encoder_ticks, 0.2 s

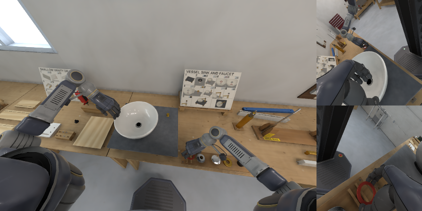R joints 68 46 -106 85 85 -74 -95, 336 -167 824, 0 0 -100, -39 92 0, 52, tips 15 14 124, 24 80 125, 6 81 125, -11 43 56, -22 42 51. L joints 69 71 -75 80 106 -102 -88, 417 321 1053, 0 0 -100, 21 98 0, 45, tips 15 -17 124, 21 -76 125, 4 -77 125, -13 -77 122, -27 -79 109. Torso joints 681. Base. Camera 110 10 1539, 65 8 -76, 13 -99 0
2825,2576,838,3012,3014,1206,969,52,15,14,124,24,80,125,6,81,125,-11,43,56,-22,42,51,2828,2853,1199,2956,3249,884,1046,45,15,-17,124,21,-76,125,4,-77,125,-13,-77,122,-27,-79,109,681,0,0,2048

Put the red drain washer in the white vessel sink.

2835,2585,843,3039,3015,1198,996,37,16,25,123,23,75,125,6,74,124,-11,43,56,-22,42,51,2828,2853,1199,2956,3249,884,1046,45,15,-17,124,21,-77,125,5,-77,125,-13,-78,121,-27,-79,109,681,0,0,2048
